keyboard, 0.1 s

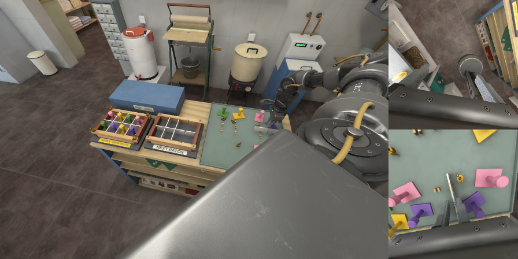R 435 657 542, 0 100 0, 21 0 98, 17. L -603 248 -64, 0 100 0, 81 0 59, 110. Base. Head -36 53. Camera 1607, 0 80 61, 100 0 0

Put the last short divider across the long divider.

R> f11
